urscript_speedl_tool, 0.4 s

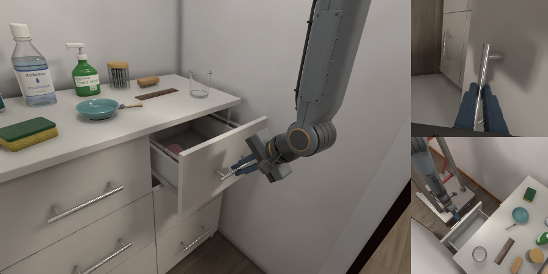R 132 417 548, -38 76 53, -53 -65 54, 12. Camera 492, 4 49 87, 100 -7 0

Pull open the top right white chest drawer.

speedl(in_tool([-0.013, -0.166, -0.137, 0.00, 0.00, 0.00]), a=5)
rq_move(255)
